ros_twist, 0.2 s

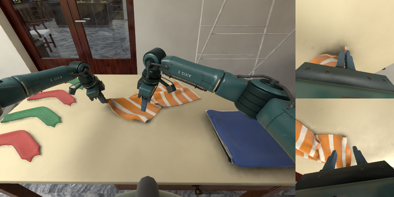R 530 7 267, 4 15 -99, -94 34 1, 50. L 633 231 201, 20 -20 -96, 96 24 15, 4. Base. Head 0 40. Camera 114 0 649, 76 0 -64, 0 -100 0

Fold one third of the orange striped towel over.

right_twist: {linear: {x: 0.013, y: -0.005, z: -0.013}, angular: {x: 0.00, y: 0.00, z: -0.04}}
right_gripper: {position: 0.050}
left_twist: {linear: {x: 0.000, y: 0.000, z: 0.000}, angular: {x: 0.00, y: 0.00, z: 0.00}}
left_gripper: {position: 0.001}
cmd_vel: {linear: {x: 0.000, y: 0.000}, angular: {z: 0.00}}
head: {pan: 0.00, tilt: 0.00}
